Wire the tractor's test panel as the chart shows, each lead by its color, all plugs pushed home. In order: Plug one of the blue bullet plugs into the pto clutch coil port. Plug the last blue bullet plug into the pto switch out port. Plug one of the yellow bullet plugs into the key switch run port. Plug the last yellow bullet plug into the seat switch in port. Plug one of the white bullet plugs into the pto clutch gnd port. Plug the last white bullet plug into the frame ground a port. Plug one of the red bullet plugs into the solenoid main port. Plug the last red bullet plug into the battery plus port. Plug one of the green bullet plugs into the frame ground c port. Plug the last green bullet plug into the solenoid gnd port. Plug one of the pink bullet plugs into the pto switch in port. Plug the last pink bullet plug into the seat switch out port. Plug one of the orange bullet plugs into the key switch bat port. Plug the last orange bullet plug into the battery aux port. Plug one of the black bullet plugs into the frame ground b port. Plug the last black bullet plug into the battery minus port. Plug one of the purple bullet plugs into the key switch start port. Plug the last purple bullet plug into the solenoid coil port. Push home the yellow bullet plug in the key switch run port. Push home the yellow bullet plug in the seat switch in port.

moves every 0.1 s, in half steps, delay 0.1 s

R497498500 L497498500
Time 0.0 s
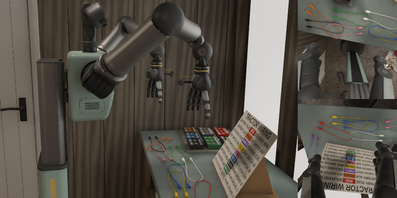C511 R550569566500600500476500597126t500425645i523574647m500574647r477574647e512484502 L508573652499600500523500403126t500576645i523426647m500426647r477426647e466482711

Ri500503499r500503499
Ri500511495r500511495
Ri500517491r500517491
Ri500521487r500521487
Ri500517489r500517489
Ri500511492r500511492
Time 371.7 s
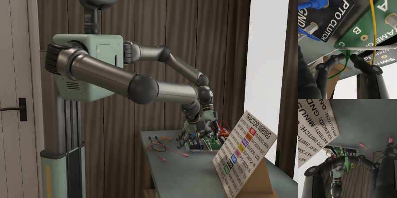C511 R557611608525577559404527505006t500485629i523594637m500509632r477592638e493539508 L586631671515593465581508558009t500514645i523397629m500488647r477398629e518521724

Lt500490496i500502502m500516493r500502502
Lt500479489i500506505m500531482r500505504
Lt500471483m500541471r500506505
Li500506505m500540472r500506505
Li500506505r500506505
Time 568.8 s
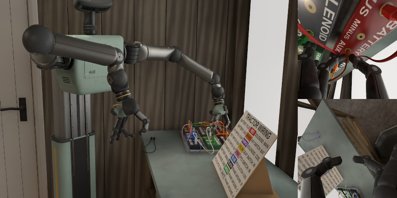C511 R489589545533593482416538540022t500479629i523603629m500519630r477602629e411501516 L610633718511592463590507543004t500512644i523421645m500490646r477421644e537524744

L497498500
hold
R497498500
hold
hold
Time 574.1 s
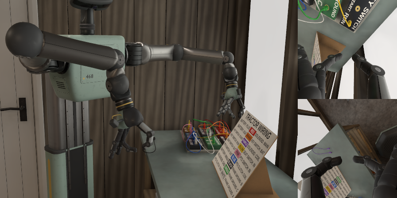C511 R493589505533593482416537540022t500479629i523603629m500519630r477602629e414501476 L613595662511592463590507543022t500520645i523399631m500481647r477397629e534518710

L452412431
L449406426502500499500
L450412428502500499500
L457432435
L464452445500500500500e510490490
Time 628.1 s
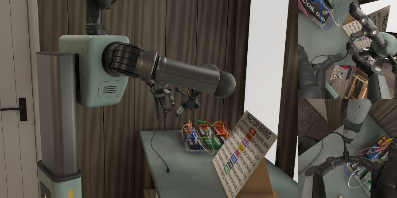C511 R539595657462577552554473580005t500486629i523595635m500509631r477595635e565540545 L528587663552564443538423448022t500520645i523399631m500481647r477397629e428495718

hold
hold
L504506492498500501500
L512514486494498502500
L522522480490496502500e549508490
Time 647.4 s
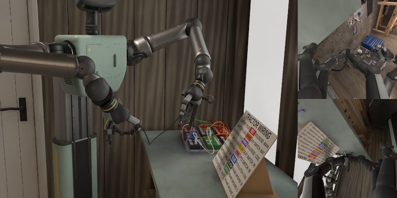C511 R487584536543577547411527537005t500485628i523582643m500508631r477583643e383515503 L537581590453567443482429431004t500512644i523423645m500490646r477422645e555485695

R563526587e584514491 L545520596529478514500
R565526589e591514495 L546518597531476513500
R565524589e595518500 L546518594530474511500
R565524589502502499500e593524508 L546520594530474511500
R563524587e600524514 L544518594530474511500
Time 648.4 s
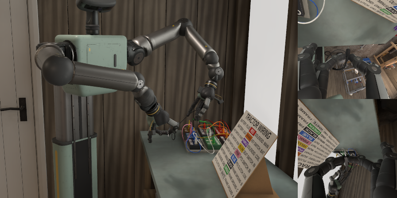C511 R524599584543577547411527537005t500485628i523582643m500508631r477583643e435526511 L562593641460584462534475409004t500512644i523423645m500490646r477422645e546483716

R563524587 L545518596526472506500
R563524587 L545518596525472504500
R565524586 L544518598524472503500
R564524585 L543520597523474501500
R562524586 L544530594521476502500
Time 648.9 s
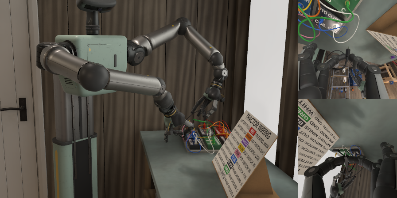C511 R543606608543577547411526537005t500485628i523582643m500508631r477583643e458533529 L576599667465589472558497419004t500512644i523423645m500490646r477422645e544483717

R560522583 L539546587518478502500
R546516563499500498500e551506569 L526576562514484500500
R530510543 L514598534510488500500
R513504518 L504586512t500475487m500541469
L497558502
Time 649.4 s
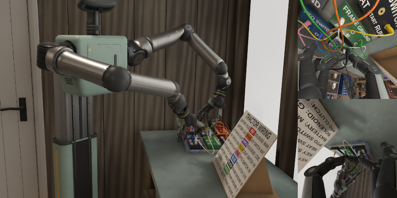C511 R556611626543577547411527537005t500485628i523582643m500508631r477583643e469536544 L584618684467592479570509429004t500512644i523423645m500490646r477422645e551496714

L494526499
L494504499500500497500t500472484m500538473
hold
hold
hold
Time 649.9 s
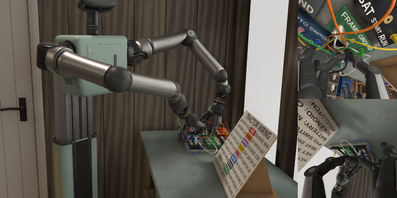C511 R556611625543577547411527537005t500485628i523582643m500508631r477583643e469536544 L584623684468592479570508429004t500512644i523423645m500490646r477422645e552498714

L497498500
R496498498 L495496496
R495498496 L494496495
hold
hold
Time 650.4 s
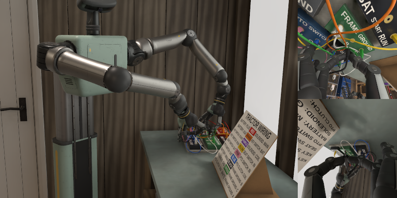C511 R556611625543577547411527537005t500485628i523582643m500508631r477583643e469536544 L584623684468592479570509429004t500512644i523423645m500490646r477422645e552498714

hold
L503502500
L507506500500500497500
L510510500499498496500
L510512500499498496500
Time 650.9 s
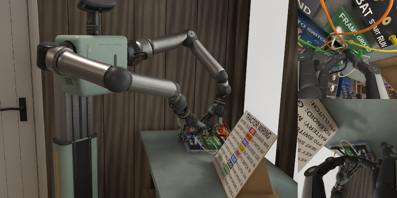C511 R556611625543577547411527537005t500485628i523582643m500508631r477583643e469536544 L586625684469593479571507430004t500512644i523423645m500490646r477422645e553500713

L506512501
L502508499
L497506500
L496506501
L497508502
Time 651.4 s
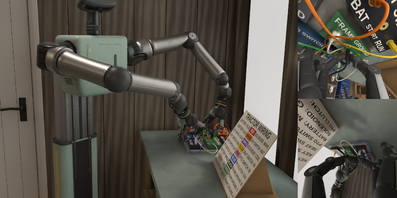C511 R556611625543577547411527537005t500485628i523582643m500508631r477583643e469536544 L587628684470593479571507430004t500512644i523423645m500490646r477422645e554502712

L498508501
hold
R497498500
hold
hold
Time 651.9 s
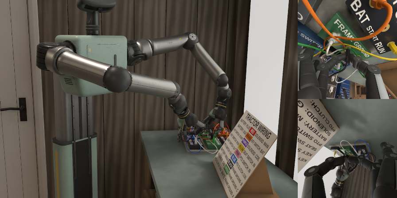C511 R556611625543577547411527537005t500485628i523582643m500508631r477583643e469536544 L587629684470593479571507430004t500511644i523423645m500490646r477422645e554503711

hold
L494506499505500494500
L493514497508500490500
L493516497506500491500
L494518499
L496520501
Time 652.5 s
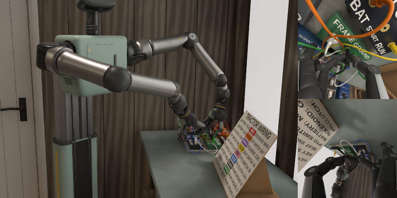C511 R556611625543577547411527537005t500485628i523582643m500508631r477583643e469536544 L587631683475595482571506430004t500511644i523423645m500489646r477422645e554502711

L497522502
hold
hold
L494498502
L494490502
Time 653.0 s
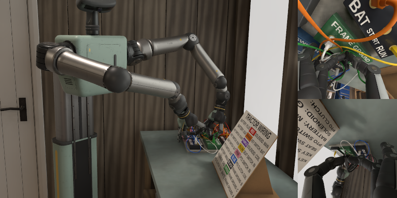C511 R556612625543577547411527537005t500485628i523582643m500508631r477583643e469536544 L587634683475595482571506430004t500510643i523423645m500489646r477422645e555503711

L496490501
hold
hold
hold
hold
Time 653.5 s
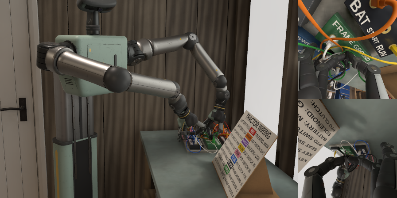C511 R556611625543577547411527537005t500485628i523582643m500508631r477583643e469536544 L587633683475595482571506430004t500510644i523423645m500489646r477422645e554503711

hold
L496496501
hold
hold
Lt500477487i500497499m500537477r500498499
L496496501t500489494i500488494m500522489r500489495
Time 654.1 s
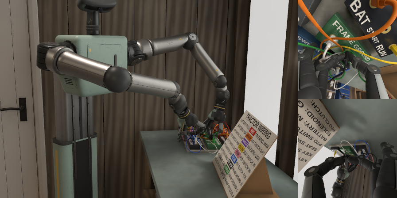C511 R556611625543577547411527537005t500485628i523582643m500508631r477583643e469536544 L587633683475595482571506430004t500510644i523421644m500488646r477421644e554503711

Lt500503500i500485492m500502498r500485491
Lt500508501i500482489m500495500r500483489
Lt500508501i500484489m500494500r500487491
Lt500508501m500494501r500490493
Lm500497501r500494495
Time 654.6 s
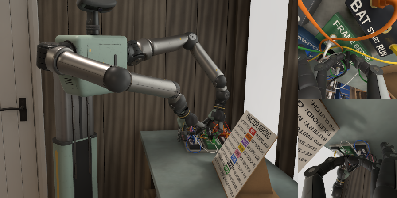C511 R556611625543577547411527537005t500485628i523582643m500508631r477583643e469536544 L586632684475595482571506430018t500518645i523399630m500483646r477399631e554503711

Lt500505501i500498498m500499501
hold
Lm500501500r500498498
hold
Lt500501500r500497497
Lt500500501
L497492502498500504500t500499500
L498486504494500512500
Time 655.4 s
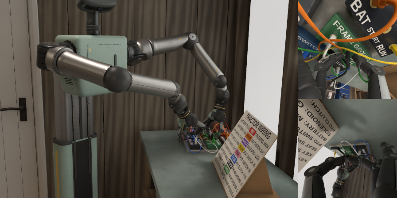C511 R556611625543577547411527537005t500485628i523582643m500508631r477583643e469536544 L586632684474595482571506430020t500521645i523397629m500483647r477399631e554503711

L500484503494500512500t500499500
L498490501497500507500t500498500
hold
hold
hold
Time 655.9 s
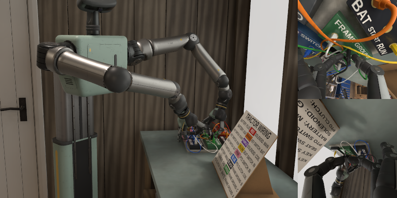C511 R556611625543577547411527537005t500485628i523582643m500508631r477583643e469536544 L587630684468593479571509430018t500519645i523397629m500483647r477399631e555503710

Lt500496500m500504500r500498498
Lt500494500m500506500
hold
Lt500494500m500506500
Lt500499499m500502499
Lt500488495i500503502m500518492r500499499
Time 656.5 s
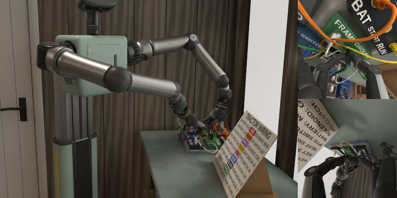C511 R556611625543577547411527537005t500485628i523582643m500508631r477583643e469536544 L587630684468593479571509430008t500514646i523397629m500488648r477400632e555503710

Lt500477489i500506505m500533481r500502501
Lt500470483i500506505m500542471r500505504
Li500506505r500506504
Li500506505r500504503
Li500507505r500503502
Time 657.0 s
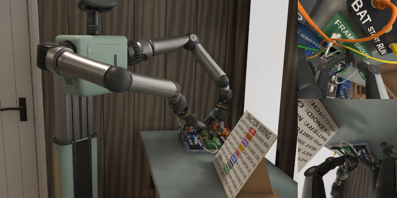C511 R556611625543577547411527537005t500485628i523582643m500508631r477583643e469536544 L587630684468593479571509430004t500511645i523405635m500490646r477409639e555504710

Li500507504
Li500507504
Li500507504r500499499
Li500486490
hold
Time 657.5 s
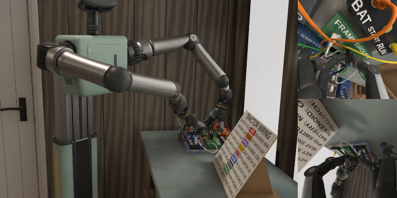C511 R556611625543577547411527537005t500485628i523582643m500508631r477583643e469536544 L587630684468593479571509430004t500511645i523412640m500490646r477415642e555504710

Li500485489
Li500493494
Lr500495497
hold
Li500498498
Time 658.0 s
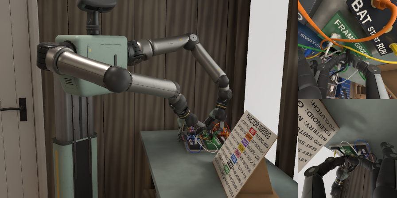C511 R556611625543577547411527537005t500485628i523582643m500508631r477583643e469536544 L587630684468593479571509430004t500511645i523397629m500490646r477415642e555504710

hold
hold
hold
L496504501
L494510499
L496510501
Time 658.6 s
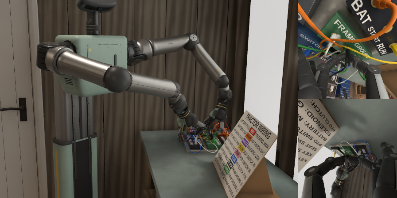C511 R556611625543577547411527537005t500485628i523582643m500508631r477583643e469536544 L587631684468593479571508430004t500511644i523397629m500489646r477411640e555504710

L500508503
L498508504
L493508505
L492516503
L494524502
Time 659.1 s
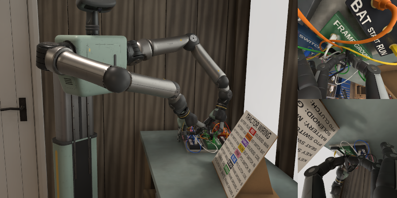C511 R556611625543577547411527537005t500485628i523582643m500508631r477583643e469536544 L587632684468593479571508430004t500511644i523397629m500489646r477411640e556505709

L494522502
L495512503
L495496503
L493488505
L494488502
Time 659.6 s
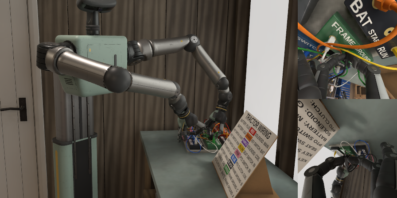C511 R556611625543577547411527537005t500485628i523582643m500508631r477583643e469536544 L587633684468593479571509430004t500511644i523397629m500489647r477411640e556505709

hold
hold
hold
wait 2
Lt500505501i500501500m500501499r500490492
Lt500510501m500493499
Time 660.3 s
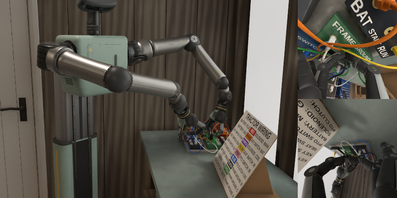C511 R556611625543577547411527537005t500485628i523582643m500508631r477583643e469536544 L587633684468593479571509430005t500512644i523397629m500489647r477410639e556505709

Lt500511501i500499499m500492499r500491493
Li500498498m500492499r500493494
Lt500506500m500497500
Li500496497m500500501
L498498501r500497497
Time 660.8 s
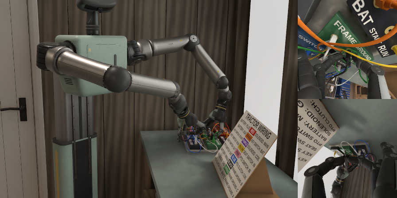C511 R556611625543577547411527537005t500485628i523582643m500508631r477583643e469536544 L586632684468593479571509430022t500521645i523400632m500482646r477404635e555505709

Lt500501500i500497497r500496497
Li500499499m500501500
Lt500499500
Lr500496496
Lt500498500r500496496
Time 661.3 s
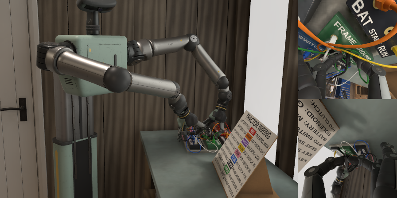C511 R556611625543577547411527537005t500485628i523582643m500508631r477583643e469536544 L587632684468593479571509430021t500521645i523397629m500483647r477401632e556505709

L497494500t500498500
L498488501t500498500r500498498
L497486502
hold
Lr500495496
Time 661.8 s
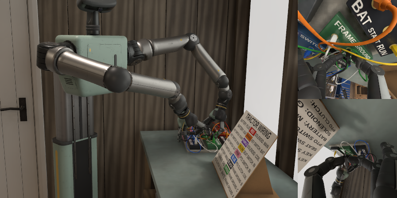C511 R556611625543577547411527537005t500485628i523582643m500508631r477583643e469536544 L587631684468593479571509430019t500519645i523397629m500483647r477403634e555504710

hold
Lr500494494
Lt500497500m500504500r500497497
Lt500496500m500505500
Lt500496500m500505500
Lt500496500m500505500
